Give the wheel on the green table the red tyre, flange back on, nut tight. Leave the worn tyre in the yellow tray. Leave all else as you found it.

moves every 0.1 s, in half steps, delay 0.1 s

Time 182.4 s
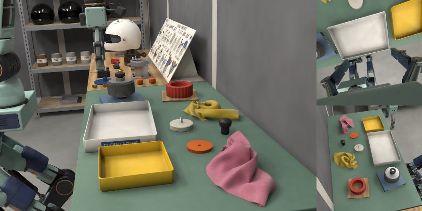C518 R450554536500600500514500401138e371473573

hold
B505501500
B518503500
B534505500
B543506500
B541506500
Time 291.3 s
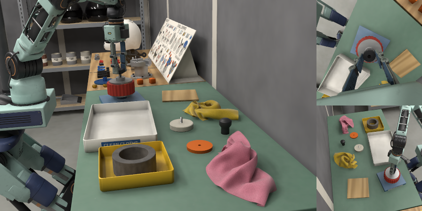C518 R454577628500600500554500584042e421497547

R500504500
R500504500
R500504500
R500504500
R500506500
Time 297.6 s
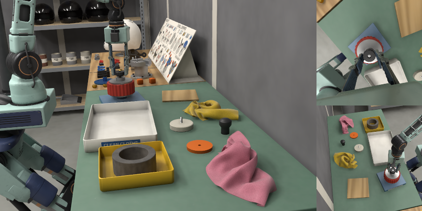C518 R454579628499600500597500477042e383471593

R500502498498612498500
R500502498496614498500
R500502498496612500500
R500502498496612500500
R500502500496612500500
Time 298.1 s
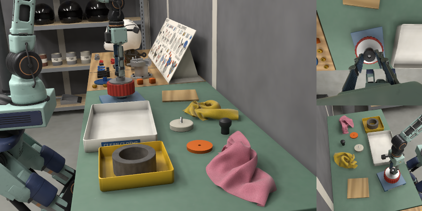C518 R454579628500600500528500404042e383471593

R500502500496612500500
R498502500496612500500
R498502500498612500500
R498502500498612500500
R498502500498612500500
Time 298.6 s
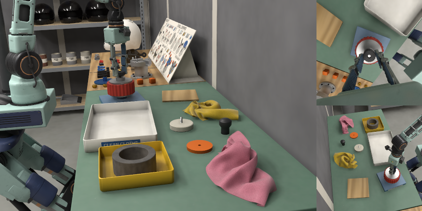C518 R454580628500600500431500427042e382471593

R498502500498612500500
R498502500500612500500
R498502500500614500500
R498502500500610500500
R498502500500606500500
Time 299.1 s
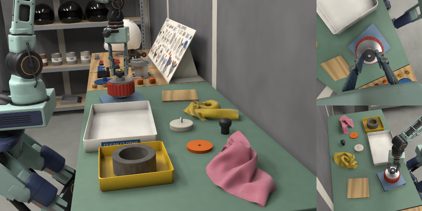C518 R454580628500600499403500523042e382471594

R500502500500576500500
R500502500500540500500
R500502500500520500500
R500502500500516500500
R500502500500516500500
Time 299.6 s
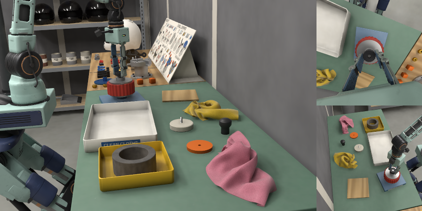C518 R454580628500600499432500574042e382471594

R500502500500514500500
R500502500500514500500
R500502500498514500500e497502510
R500502500498514500500e493502516
R498504500500514500500e493502520
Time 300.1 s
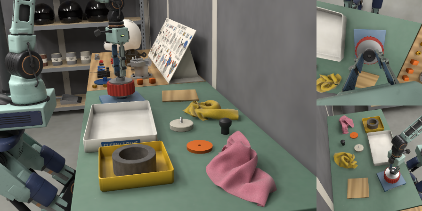C518 R454580628500600499444501583042e382471595

R498506498500516500500e490502533
R500504498498516500500e482506543
R500504500498514500500e482508543
R500502500500514500500e486506535
R500502498498520500500e483510547
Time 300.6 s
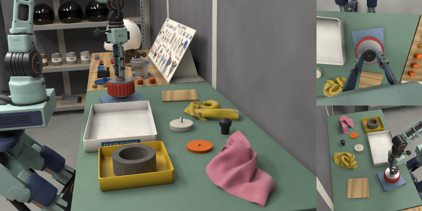C518 R453580628500600499456500590042e378472603

R500502498498532500500e474520576
R500502498500532498500e472524580
R500502500498518498500
hold
hold
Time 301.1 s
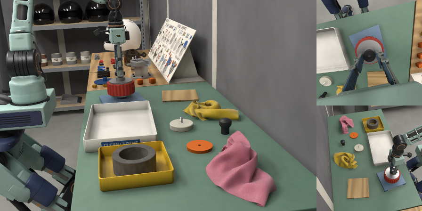C518 R453580628500600499477501597042e373476617

R500500498500486500512e501504510
R500502498500468502500e499508516
R500502500500434500500e500504506
R502500500500404500500
R500500500500390500500
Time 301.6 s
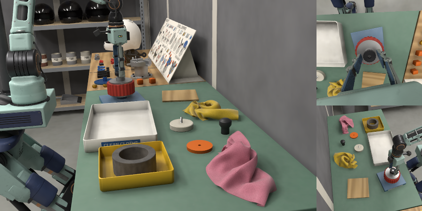C518 R453580628500600500453500588055e373477619

R502500500500388500500
R500498500500390500500
R500498500500390500500
R500500500502390500500
R500500500502390502500
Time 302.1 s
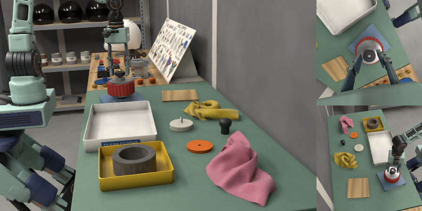C518 R453580628500600499400500505054e377473606

R500500500500390502500
R500500502500388500500
R500500500500388500500
R500500500502390500500
R502500500502388500500
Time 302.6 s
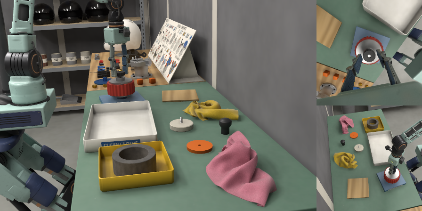C518 R454580628500600499446499416054e379472601

R500500500500388500500
R500500500500390500500
R500500500500390502500
R502500500500390502500e502500504
R502500500500390500500
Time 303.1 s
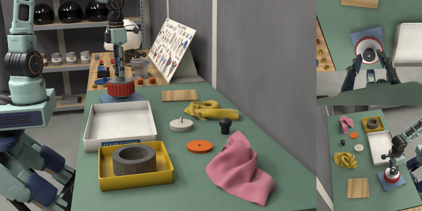C518 R454580628500600499545500411055e381472598

R500500500500388500500
R500500500502388500500
R500498502502388500500
R500498500500388500500
R500500500500390500500
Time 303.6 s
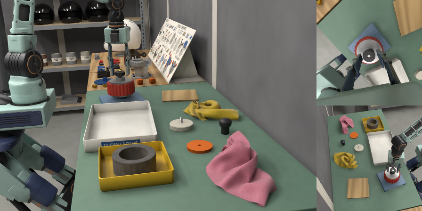C518 R454580628500600500600500495054e381472597

R502500500500392500500
R500500500500396500500
R500500500500408500500
R500500500500446500500
R500500500500482500500
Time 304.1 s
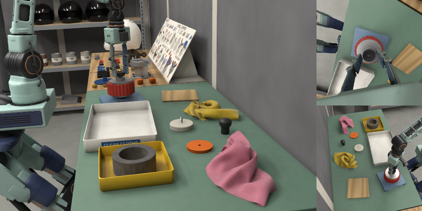C518 R454580628500600499561501580054e382472596

R500500500
hold
R500500500500502500460
R500500500500514500460
R500500500500532500460e496502508
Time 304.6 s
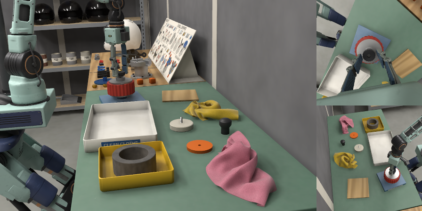C518 R454580628500600499555501583050e382472596

R500500500500564500460
R500502502500594500490
R500502502500608500490
R500502502500612500490
R500502502500614500500
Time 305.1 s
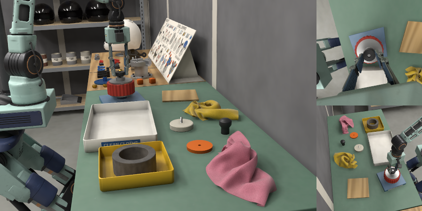C518 R454580628500600499597501524041e381472597

R502502502500614500500
R502502504498612500500
R502502504498612500500e497500512
R502502502498614498500
R502502502500612498500
